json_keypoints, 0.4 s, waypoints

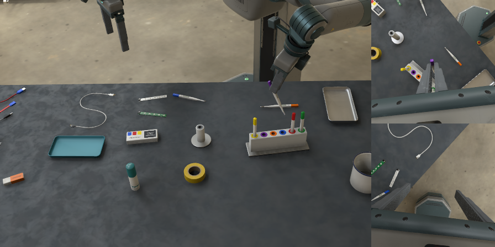R 684 91 163, 0 0 -100, 0 -100 0, 128. L 415 643 178, 8 -31 -95, -91 -41 6, 8. Camera 1103 1466 1046, -31 -66 -68, -86 49 -9
{"right": {"points": [684.4, 91.4, 283.4, 684.4, 165.2, 163.3, 684.3, 17.2, 163.6]}, "left": {"points": [405.0, 680.8, 292.0, 402.2, 637.6, 179.2, 427.5, 649.0, 177.6]}}

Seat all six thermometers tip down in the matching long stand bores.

{"right": {"points": [684.4, 91.1, 283.4, 684.3, 165.0, 163.3, 684.3, 17.0, 163.5]}, "left": {"points": [454.8, 784.7, 263.4, 474.3, 701.3, 178.6, 493.0, 708.3, 178.4]}}
